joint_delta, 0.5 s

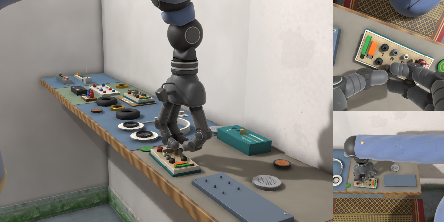R joints 119 3 -107 113 -64 21 70, 565 177 35, 0 1 -100, -64 77 1, 0, tips 0 -13 159, 15 12 161, -15 7 159. Torso joints 457. Camera 473 -696 361, 6 96 -26, 100 -6 0

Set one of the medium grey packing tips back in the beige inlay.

R494498497500501493501499t500503499i500496498m500500501
